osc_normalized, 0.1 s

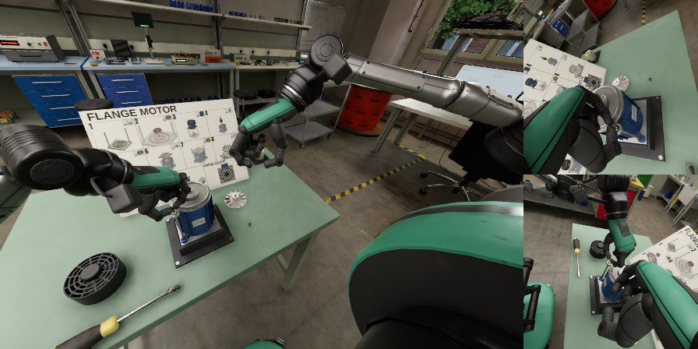R 366 -210 277, -24 14 -96, 50 87 0, 11, tips 17 28 106, 18 65 108, 6 44 74, -10 40 66, -22 39 60. L 438 -42 171, 1 0 -100, -47 88 -1, 0, tips 18 -35 106, 19 -56 108, 7 -45 64, -10 -42 58, -22 -41 52. Base. Head -33 32. Camera 137 -49 491, 62 -47 -63, -55 -83 8

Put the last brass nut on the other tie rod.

[0.000, 0.000, 0.000, 0.000, 0.000, 0.000, 0.77, 0.000, 0.000, 0.000, 0.000, 0.000, 0.000, 0.000, 0.000, 0.000, 0.000, 0.000, 0.000, 0.000, 0.000, 0.000, -0.003, -0.006, -0.006, 0.000, 0.000, 0.000, 0.99, 0.000, 0.000, 0.000, 0.000, 0.000, 0.000, 0.000, 0.000, 0.000, 0.000, 0.000, 0.000, 0.000, 0.000, 0.000, 0.000, 0.000, 0.000, 0.000, 0.000]
